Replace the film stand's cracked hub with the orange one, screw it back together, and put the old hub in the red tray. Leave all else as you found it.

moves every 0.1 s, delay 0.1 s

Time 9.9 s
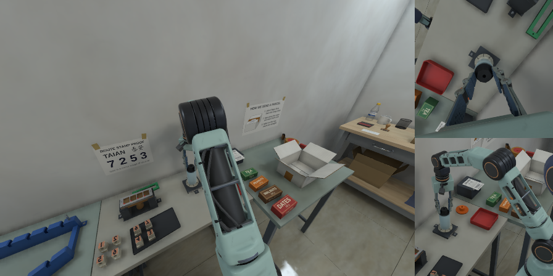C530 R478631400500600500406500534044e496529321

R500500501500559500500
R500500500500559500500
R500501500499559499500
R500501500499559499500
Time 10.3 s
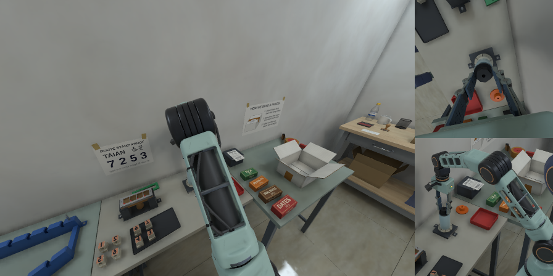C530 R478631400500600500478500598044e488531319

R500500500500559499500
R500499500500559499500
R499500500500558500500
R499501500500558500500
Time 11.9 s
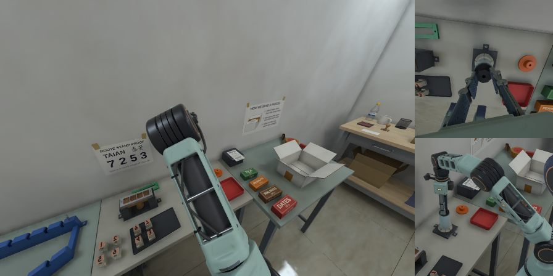C530 R478631400500600500557500582032e481534318

R501500500500440501500
R501500500500441502500
R501500500500442502500
R501500500500441501500
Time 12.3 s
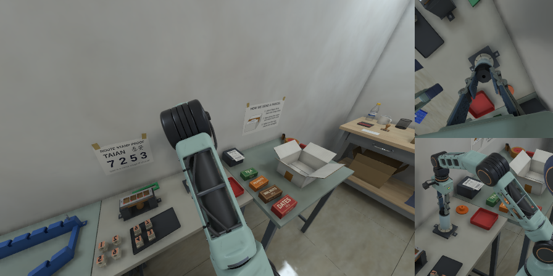C530 R478631400500600500471500596033e488531319

R501500500500441501500
R501500500500441502500
R501500500500441502500
R501500500500441502500
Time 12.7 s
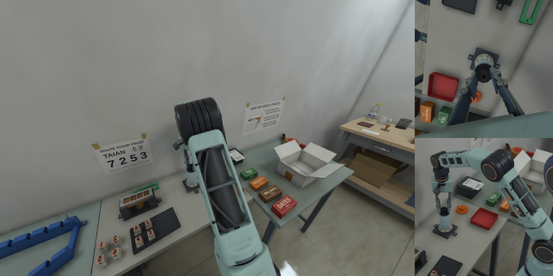C530 R478630400501600500407501537032e494530321

R501500500500441502500
R501500500500441502500
R502499500500441502500
R502499500499441502500
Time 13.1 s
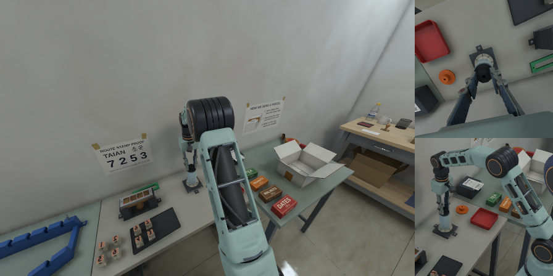C530 R478630400501600501413501450032e500529322

R502499500499441502500
R502499500499441502500
R502499500499440501500
R502499500499442501500
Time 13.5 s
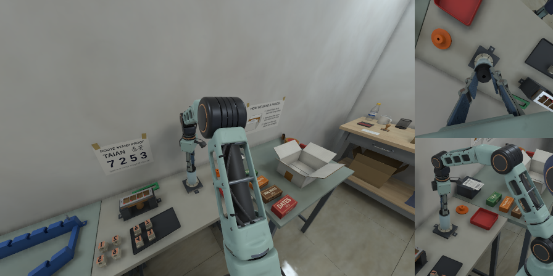C530 R478630400500600501497501400032e508529325

R502499500500441501500
R502499500500441501500
R502499500500441501500
R502499500500442501500
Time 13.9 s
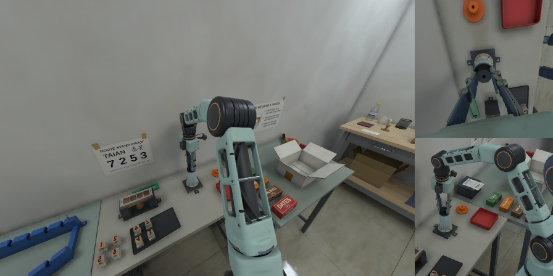C530 R478630400500600500568500427032e512530327

R502499500500441502500
R502499500500442502500
R502499500500461502500
R503499500500485502500
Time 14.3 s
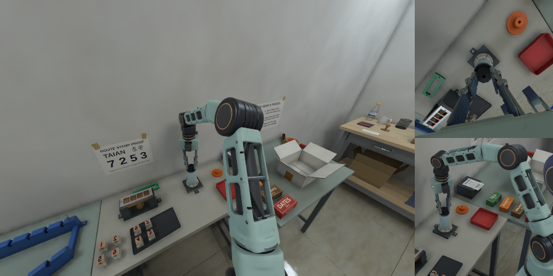C530 R477630400501600500600499507032e518532330

hold
hold
R501500500500500500500
hold
hold
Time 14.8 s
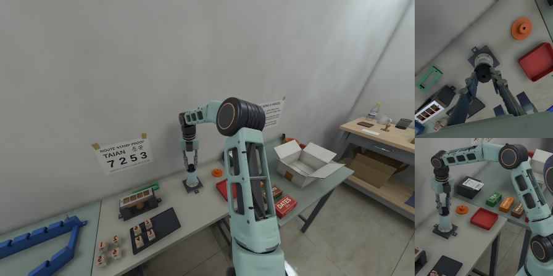C530 R477630400501600500599499510032e519532330

hold
R500500500500500500500
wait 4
R500500500500500500511
hold
hold
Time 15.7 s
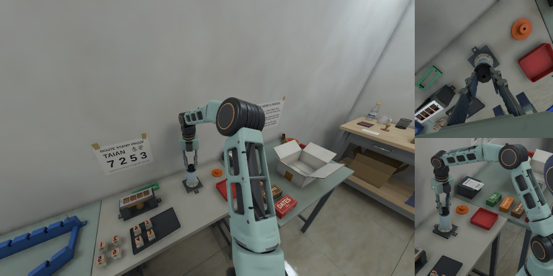C530 R477630400501600500599499511036e519532330

hold
R501500500500513501500
R502499500499537501500
R501499499499553500500
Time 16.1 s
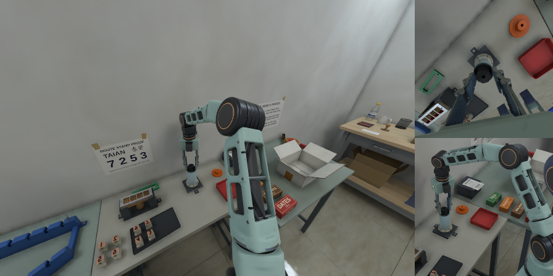C530 R478630400500600500600500495044e518532329

R500500500499558499500
R499500500499559499500
R500500500500559499500
R500500500500559499500
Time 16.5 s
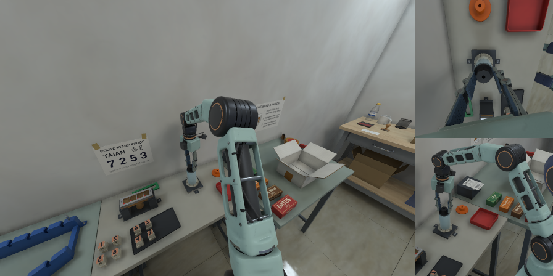C530 R478630400500600500550500414044e512530326

R500500500499559499500
R500500500499559499500
R499500500499559499500
R499500500500559499500
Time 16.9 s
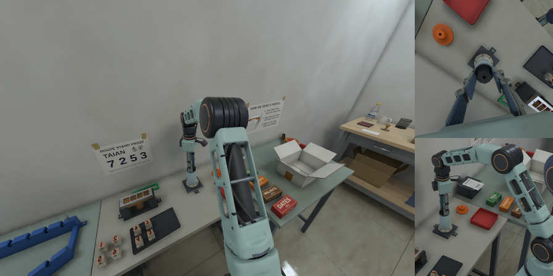C530 R478630400500600500475500403044e507529325

R500500500500559499500
R500500500499558499500
R500500500499559499500
R500501500499559499500
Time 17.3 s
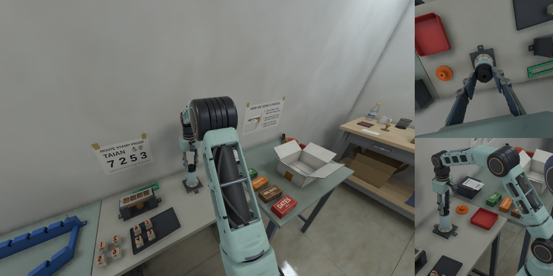C530 R478630400500600500405500470044e500529323

R500500500500559499500
R500500500500559499500
R499500500500559500500
R500500500500559500500
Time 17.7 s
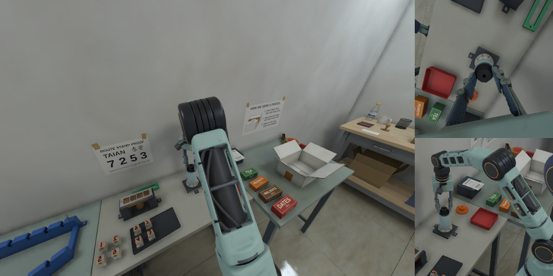C530 R478630400500600500411500546044e496529321

R500500500500559499500
R499500500499559499500
R499500500499558499500
R500500500500559499500
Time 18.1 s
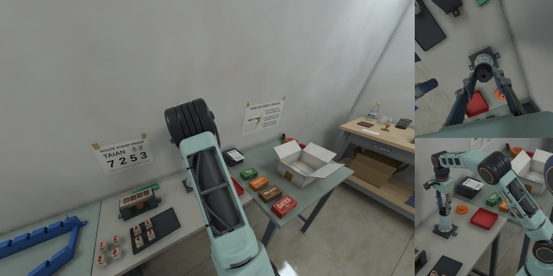C530 R478630400500600500480500598044e490530320

R500500500500559499500
R500500500500558500500
R500501500500559500500
R500500499500559499500
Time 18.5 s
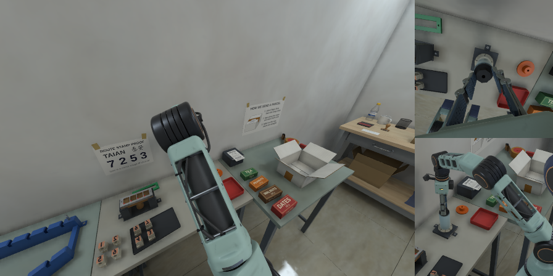C530 R478630400499600500564500577044e484532318

R499500500500559499500
R499500501500548499460
R500500500500525500460
R501500500500507500460
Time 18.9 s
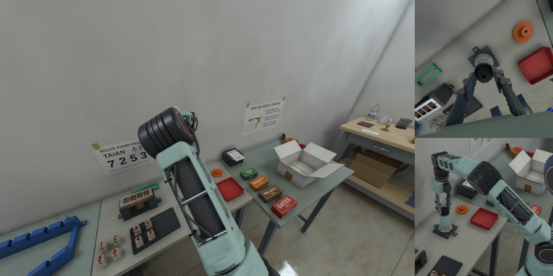C530 R478630400500600500599500511042e478535317

R501500500500500500462
hold
hold
R500500500500489500500
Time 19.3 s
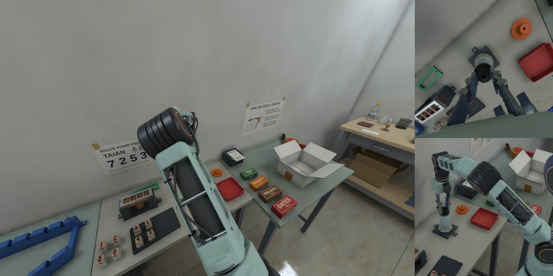C530 R478630400500600500600500509032e477535316

R500500500500465500500
R500500500500448500500
R500500500500442501500
R500500500500441501500
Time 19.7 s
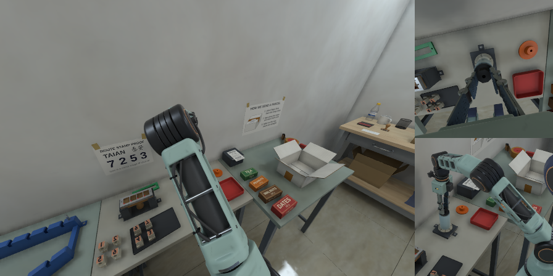C530 R478630400500600500572500569032e482533318

R501500500500441501500
R501500500500441501500
R501500500500441501500
R501500500500441501500
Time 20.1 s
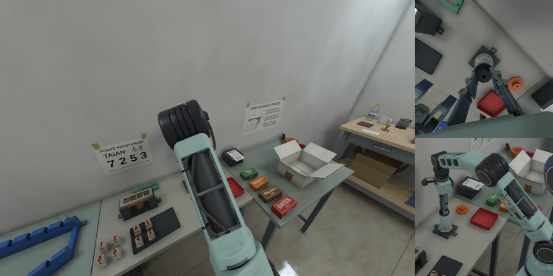C530 R478630400501600500501500600032e487531319

R501500500500441502500
R501500500500441502500
R501500500500441501500
R501500500500442501500
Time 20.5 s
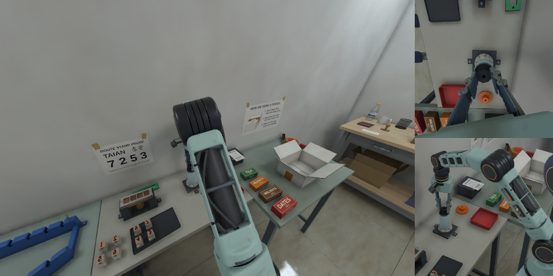C530 R478630400500600500422500563032e493530320

R501500500500442502500
R501500500500441502500
R501500500500441502500
R501500500500440502500
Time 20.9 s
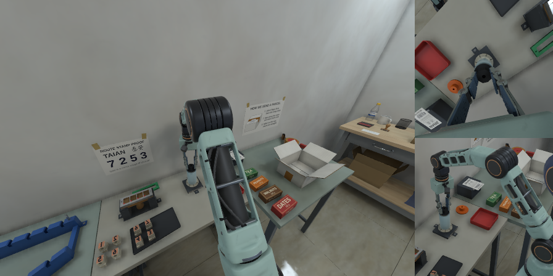C530 R478630400501600500405501468032e501529323

R501500500499441502500
R501500500499441502500
R502500500499441502500
R502499500499442502500
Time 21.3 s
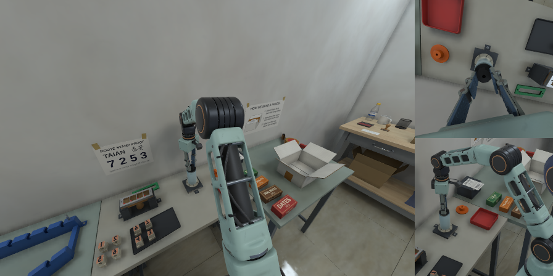C530 R478630400501600501455501410032e505529324

R502499500499441502500
R502499500500441501500e511502505
R502499500500441501500
R502499500500442501500
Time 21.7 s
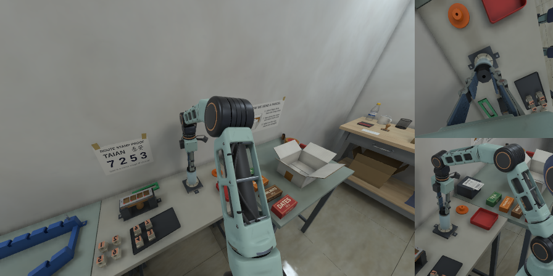C530 R478630400500600500543500410032e511529326

R502499500500441501500
R502499500500441502500
R502499500500442502500
R502499500501453502500
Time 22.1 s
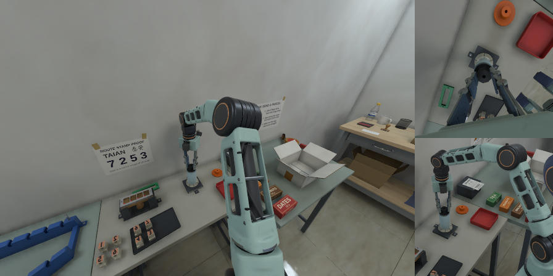C530 R478630400501600500599499488032e518532329

R502499500500476502500
hold
hold
R500500500500500500500
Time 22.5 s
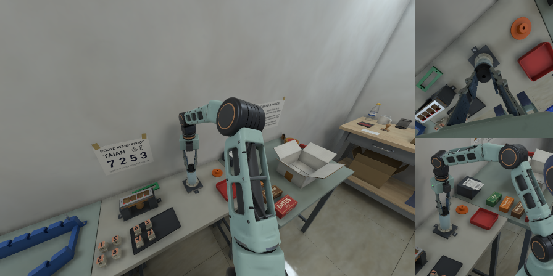C530 R477630400501600500600499509032e519532330

hold
hold
R501500500
R501500500500500500512
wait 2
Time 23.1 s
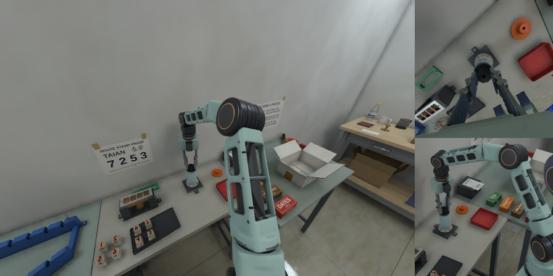C530 R477630400501600500600499510035e519532330

hold
R499500500500501500500
R500500500500519501500
R501500499500542501500
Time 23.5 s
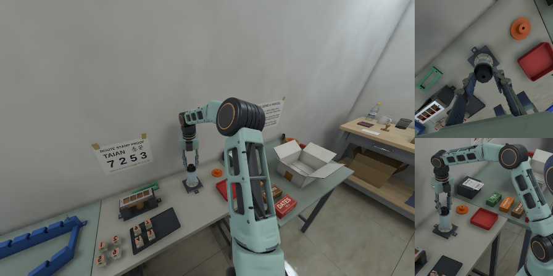C530 R477630401501600500600499506045e519532330

R501499499499556500500
R500499500499559499500
R500500501499559499500
R500500500499559499500
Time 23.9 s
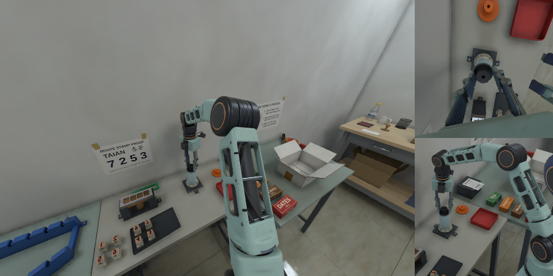C530 R478630400500600500571500430045e515530327

R500500500500559499500
R499500500500558499500
R499500500499559499500
R500500500499559499500
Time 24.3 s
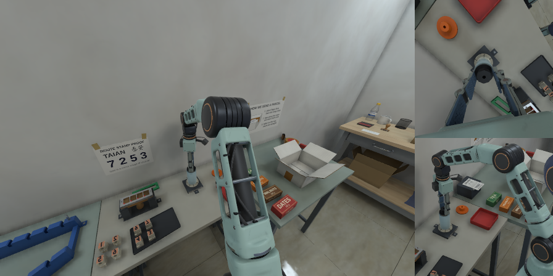C530 R478630400500600500490500401045e509529325

R500500500499559499500
R500500500500558499500
R500501500500559499500
R499500500499559499500
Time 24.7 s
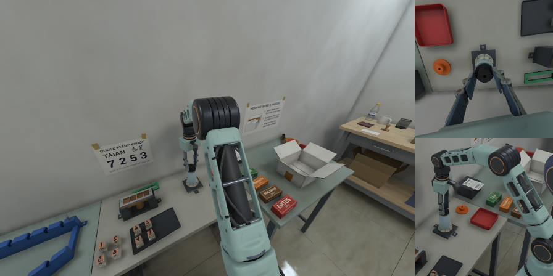C530 R478630400500600500416500446045e503529323

R499500500499559500500
R500500500500559499500
R500500499500559499500
R499500500500559499500
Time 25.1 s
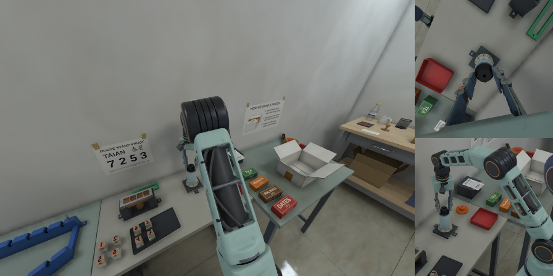C530 R478630400500600500409500542045e495529321

R500501500499559499500
R500500500499559500500
R500500500500559500500
R500500500500559499500
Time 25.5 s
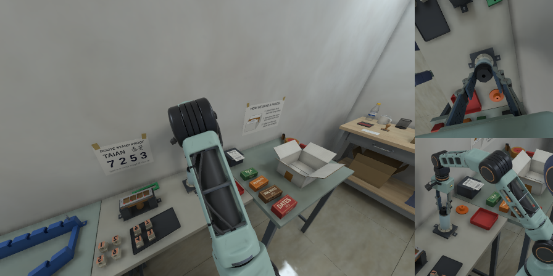C530 R478630400499600500476500597045e490530319

R499500500500559499500
R499500500500560499500
R500500500500558499500
R500500500499558499500
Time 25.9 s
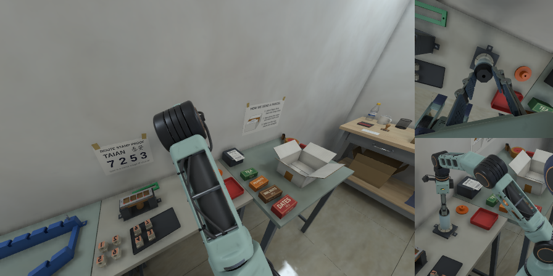C530 R478630400500600500552500585045e485532318

R500500500499559500500
R500500500500558500460
R500501500500540499460
R500500500500517499460
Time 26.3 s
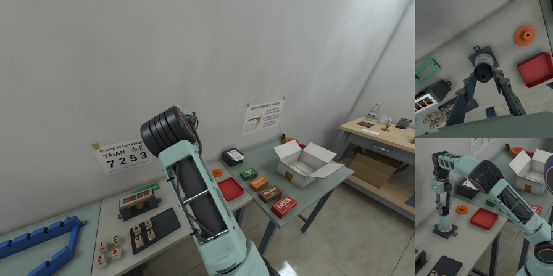C530 R478630400500600500599501512034e478535317

R500500500500503500490
R500500500500499500490
R500500500500482500490
R500500500500458500500
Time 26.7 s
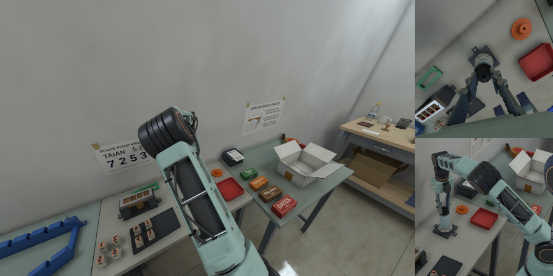C530 R478630400500600500599500512033e478535317

R500500500500444501500
R501500500500442501500
R501500500500441501500
R501500500500441501500
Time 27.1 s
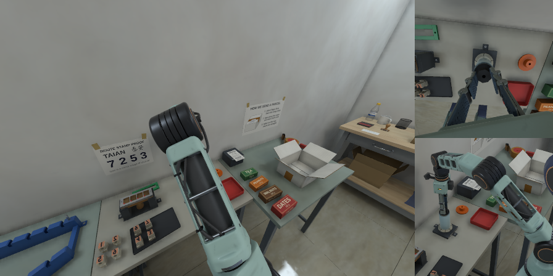C530 R478630400500600500558500582033e483533318

R501500500500441501500
R501500500500442501500
R501500500500442501500
R501500500500441501500
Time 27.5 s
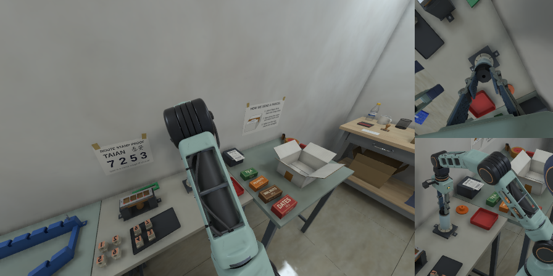C530 R478630400500600500473500596033e489530319

R501500500500441502500
R501500500500441502500
R501500500500441501500
R501500500501441502500
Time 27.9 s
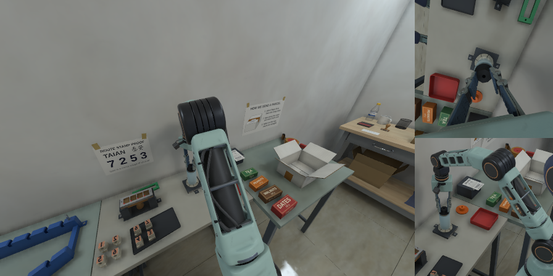C530 R478630400501600500408501539033e495529321

R501500500500441502500
R502500500500441502500
R502500500500442502500
R502500500500441502500
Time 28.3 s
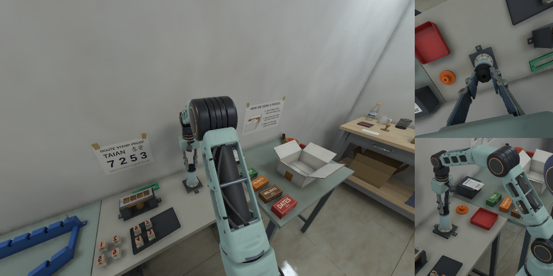C530 R478630400501600501412501452033e501529323

R502500500499441501500
R502500500499441501500
R502499500500441501500
R502499500500441501500
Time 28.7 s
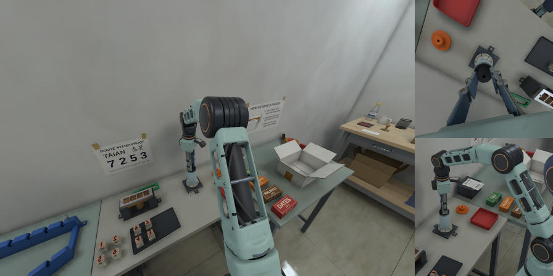C530 R478630400500600501483501401032e508529324

R502499500500441501500
R502499500500441501500
R502499500500441501500
R502499500500442501500
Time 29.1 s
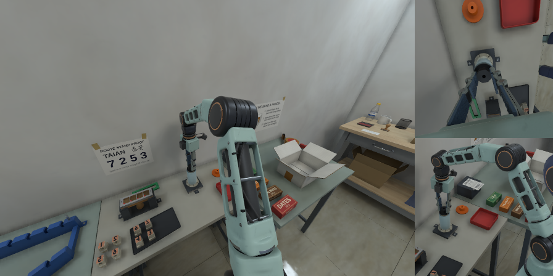C530 R478630400500600500567500425032e513530327

R502499500500441502500
R503499500500442502500e513502503
R503499500500458502500
R503499500500483502500
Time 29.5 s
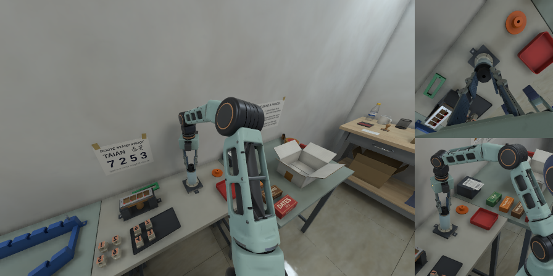C530 R478630400501600500600499502032e518532329

hold
hold
R501500500500500500500
hold
hold
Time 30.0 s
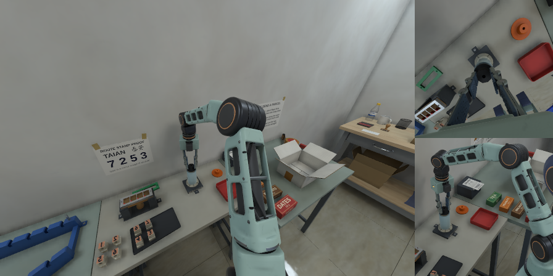C530 R477630400501600500599499510032e519532329

R501500500
R500500500500500500500
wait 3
R500500500500500500511
hold
hold
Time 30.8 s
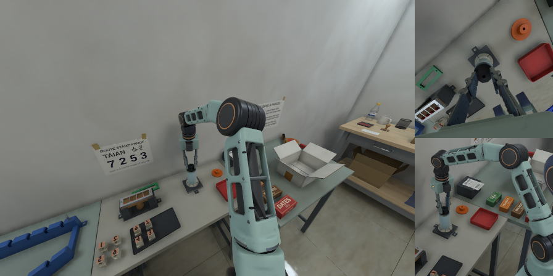C530 R477630400501600500599499511034e519532330

hold
R500500500500502500500
R501500500499522501500
R502499499499545501500
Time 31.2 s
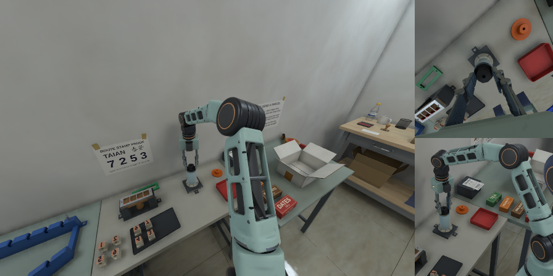C530 R477630400501600500600499510044e519532330

R501499500499556500500
R500500500499558499500
R500500500499560499500
R500500500500560499500
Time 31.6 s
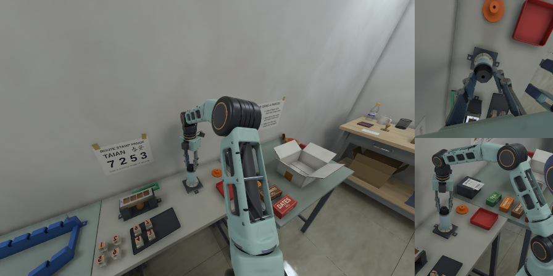C530 R478630400499600500578500438044e515530328

R500500500500559498500
R499500500499559499500
R499500500499559499500
R500500500499559499500
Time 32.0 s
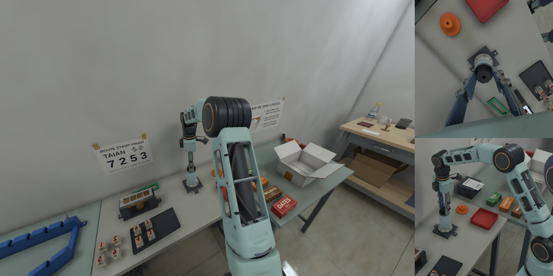C530 R478630400500600500499500400044e509529325

R499500500499559499500
R500500500500558499500
R500500500500558499500
R500500500500559499500
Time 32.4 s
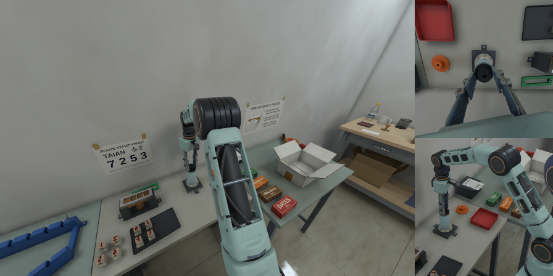C530 R478630400500600500422500438044e503529323

R500501500499560500500
R500501500499560500500
R500500500500559499500
R499500500500559499500
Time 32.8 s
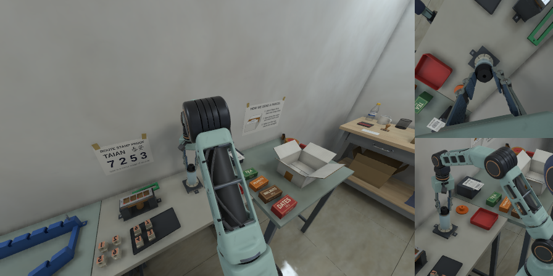C530 R478630400499600500403499523044e497529322

R499500500499558499500
R500500500499559499500
R500500500500558499500
R500500500500558499500
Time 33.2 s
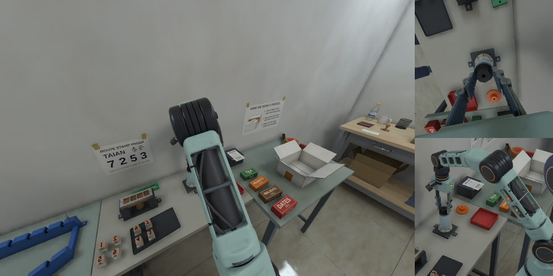C530 R478630400500600499458500591044e491530320

R500500500500559500500
R499500500500559500500
R500500500500559499500
R500500500499559499500
